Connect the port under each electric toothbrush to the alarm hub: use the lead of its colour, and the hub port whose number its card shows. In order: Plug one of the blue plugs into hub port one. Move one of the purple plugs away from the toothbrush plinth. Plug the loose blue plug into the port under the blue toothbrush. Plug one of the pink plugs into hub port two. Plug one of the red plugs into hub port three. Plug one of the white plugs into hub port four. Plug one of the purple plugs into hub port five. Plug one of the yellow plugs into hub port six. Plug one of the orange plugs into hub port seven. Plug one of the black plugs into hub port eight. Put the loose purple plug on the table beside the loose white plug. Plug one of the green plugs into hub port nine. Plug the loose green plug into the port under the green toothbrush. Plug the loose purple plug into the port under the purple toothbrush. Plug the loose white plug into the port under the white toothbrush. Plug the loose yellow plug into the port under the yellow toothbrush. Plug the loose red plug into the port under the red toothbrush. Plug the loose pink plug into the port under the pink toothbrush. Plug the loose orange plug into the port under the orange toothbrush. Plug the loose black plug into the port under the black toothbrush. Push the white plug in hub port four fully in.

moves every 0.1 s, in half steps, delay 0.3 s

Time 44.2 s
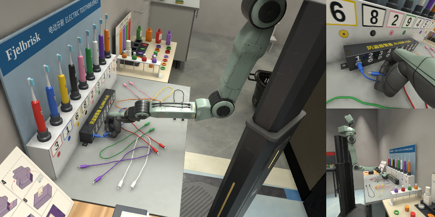C537 R455713466468592478444500583000t524541629i525567631m508552590r487548580e578647456

Rm500500496r500500497
Rm500500496r500500497
Rm500500496r500500497
Ri501492497m500500496r500501497
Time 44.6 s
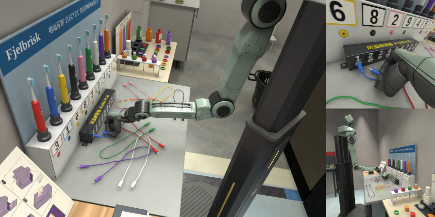C537 R455714466468592478444500583000t524543628i525563629m508552586r487548576e578647456

Rm500500496r500501497
hold
Rt500511495i502491496m500501497r500501497
hold
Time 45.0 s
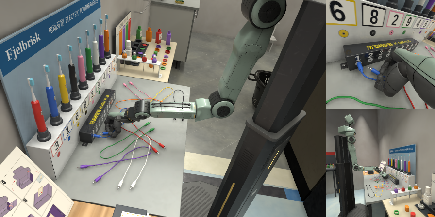C537 R455714466468592478444500583000t524543629i525563629m509552581r487549572e578647456

hold
Rt500510496i500493496m500501499r500501499
hold
Rt500511495i500491495m500500501r500501500
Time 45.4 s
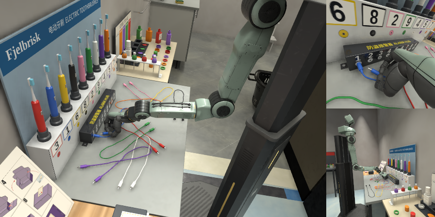C537 R455713466468592478444500583000t524544629i527562630m509553577r487550569e578647456

Rm500500501
R500500500t500509495i498493495m500500502r500500501
R500496502t499501498i494502498m500499506r500498505
R500496502t500492501i495512500m499499510r500499506
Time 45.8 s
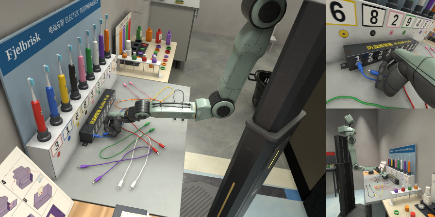C537 R455713466468592478444500583000t524544629i529562630m509554576r487551568e578647456

R500498500t501490501i498516501m499498509r500497509
Ri498514501m500500507r500499507
Ri498506500r500499505
Rt500499499i499501500
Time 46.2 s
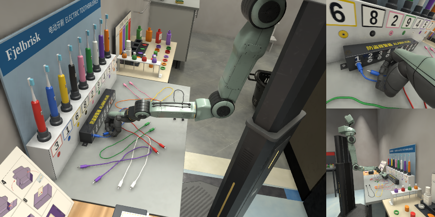C537 R455713466468592478444500583000t522543628i525565629m508553583r487550572e579647456

hold
hold
hold
R497494495500502500500t500498500i500502500
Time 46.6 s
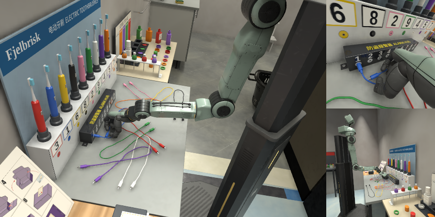C537 R455713466468592478444500583012t522535629i523578630m508552590r487548580e579647456

R494490491
R493494489500504500500i500501500
R496500491
R497508495
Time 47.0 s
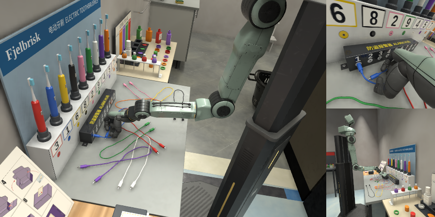C537 R455712466467592478445500583012t522534628i523579631m508552590r487548580e578647456

R500516498
R500512500
hold
Rt499500501
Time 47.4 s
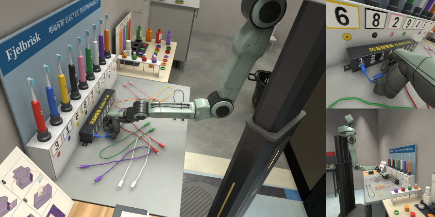C537 R453712464467592479446500584014t522533628i523580631m508552590r487548580e577647456

Rt499501501i500498500
Rt499504501i500495500
hold
Rt500504501i501495500
Ri501495500
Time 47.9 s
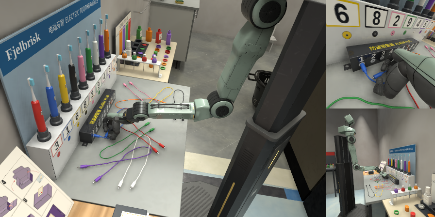C537 R453713464467592478446500584014t523533628i523579631m508552590r487548580e577647456

Ri501495500
Rt499503500i500495500
Rt499503500i500495500
Rt499503500i500495500
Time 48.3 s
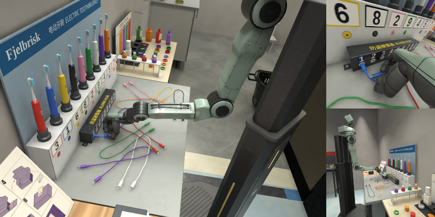C537 R453713463467592478446500584007t523537629i524573631m508552590r487548580e577647456

Rt499504500i501495500
Rt499505500i500500499
Rt499503499i500498499
Rt500506497i501494497m500500497r500500497
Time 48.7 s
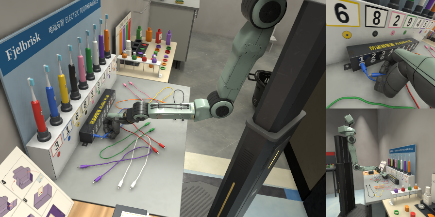C537 R453713463467592478446500584002t523539629i525567631m508552590r487548580e577647456

Rt500509495i502490495m500499496r500500496
Rt500511495i502489494m500500496
Rm500500496r500500496
Rm500500496
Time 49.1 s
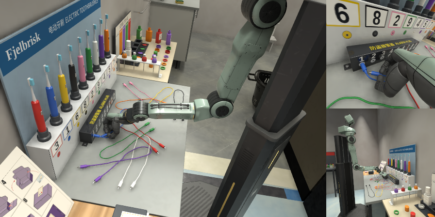C537 R453713463467592478446500584000t523541629i525565631m508553589r487548579e577647456

Ri502489494m500500496r500500497
Rm500500496r500501497
hold
R505500503502498500500i502489493m500500496r500501497
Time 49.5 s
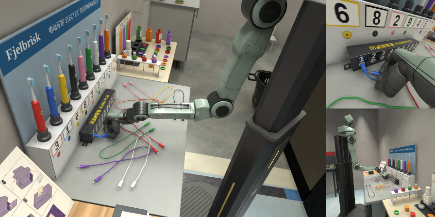C537 R453713463467592478446500584000t523541629i525565631m508552583r487548574e577647456

R510496506502492500500
R516492508500484500500t500512494m500501497r500501498
R523486509500478500500
R527486508500470500500m500501499r500502498
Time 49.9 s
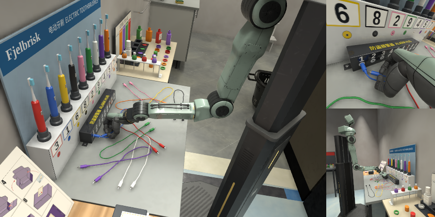C537 R454713464467592479446500584000t523541629i525565631m508552579r487549570e577647456

R529488508500464500500
R524492507500462500500
R522498505500462500500
R522498505502462500500
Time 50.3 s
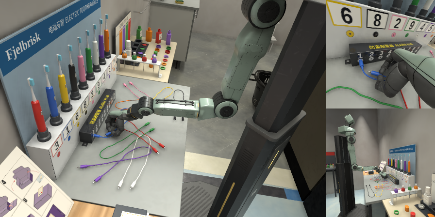C537 R459711465472592474432500573000t523542629i525565632m508554576r487551568e583647457

R522502505502462500500
R521508503500460500500
R519512502500464500500
R515512503502472500500
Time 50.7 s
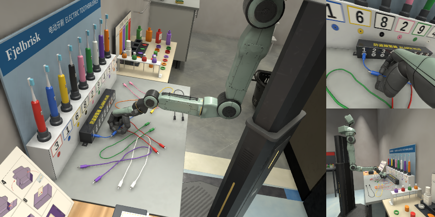C537 R465710466482593467412500548000t522542629i525565632m508554576r487552567e587648457

R511512502500480498500
R504510501500488498500
R502506500500494500500
hold
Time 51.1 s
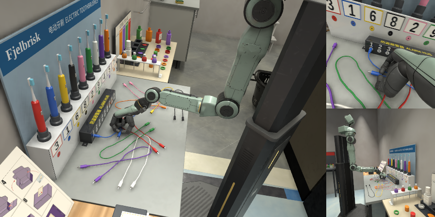C537 R469712466490593464404500527000t522542629i525565632m508554576r487552567e586648457

hold
hold
hold
hold
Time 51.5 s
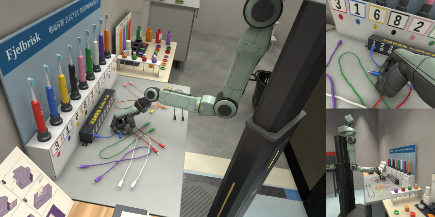C537 R470713466492593463402500521000t522542629i525565632m508554576r487552567e585648458

hold
R502502500
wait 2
R500502500t501511495
Rt500506497i501495496m500499504r500499503
Rt500498499i499506498m500498509r500498506
Rt500493500i499513499m499501509r500496509
Rt500492501i498513500m499500509r500497509
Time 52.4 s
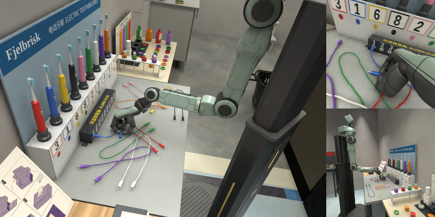C537 R470713466492593463402500521000t522542629i525565631m508554576r487552567e585648457

Rt500495501r500499509
Rt500497500i500502500r500501507
Rm500500501
hold
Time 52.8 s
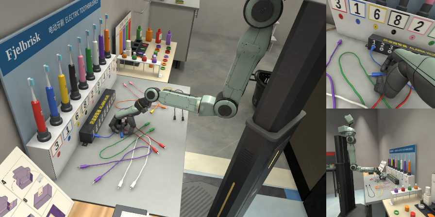C537 R470713466492593463402500521010t522536629i523577630m508553588r487547578e585648457

hold
Rt500500501r500501499
R500500500500498500500t500501500
R500496498502488500500r500500498
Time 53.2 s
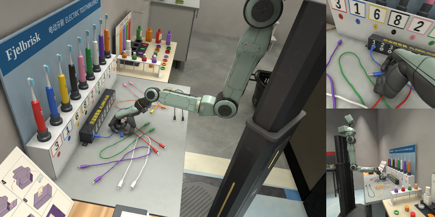C537 R470713466492593463402500521012t522534628i524578630m508552589r487548583e585648457

R499492494506476499500
R498488490508462500500r500499498
R497486488510454500500
R498496490508462500500
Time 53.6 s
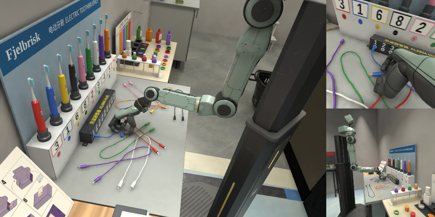C537 R470713466495593464401500514012t522535628i524578630m508552589r487549581e584648458

R498506492504474501500
R501512496502486500500
R500514498t500501500i500498500
Rt500504500i500496500
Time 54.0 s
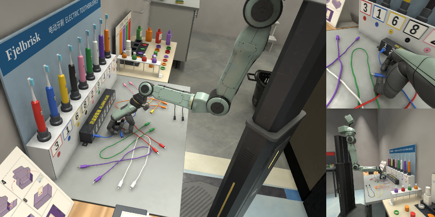C537 R470712464504595471401500485011t522535628i524578630m508552589r487548580e577647460

Ri500495500
Ri500495500
Rt500502500i501495500
Ri501495500
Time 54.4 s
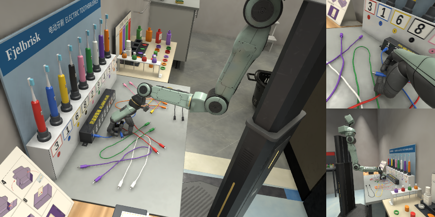C537 R470714464505596471402500481008t523537628i524576630m508552589r487548580e575647461

Rt500502500i501495500
Rt499502501i500495500
Rt499503501i500495500
Rt500501500i500497499
